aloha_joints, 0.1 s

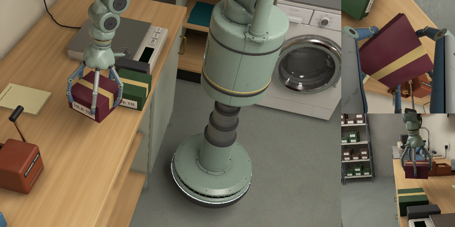R joints -47 19 -1 14 3 19 -25, 441 476 147, 11 16 -98, 28 94 18, 136, tips 0 -81 192, 67 -22 192, 41 57 192, -42 58 191, -70 -23 191. Torso joints 284. Camera 46 1296 1014, 11 -69 -72, -97 -24 7
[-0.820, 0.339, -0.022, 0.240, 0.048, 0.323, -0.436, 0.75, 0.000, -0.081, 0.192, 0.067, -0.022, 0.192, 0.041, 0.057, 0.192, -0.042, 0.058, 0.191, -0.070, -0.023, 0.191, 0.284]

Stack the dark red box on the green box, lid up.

[-0.807, 0.287, 0.002, 0.319, 0.049, 0.274, -0.574, 0.67, 0.000, -0.066, 0.193, 0.045, -0.018, 0.192, 0.031, 0.039, 0.192, -0.031, 0.041, 0.191, -0.045, -0.019, 0.191, 0.284]
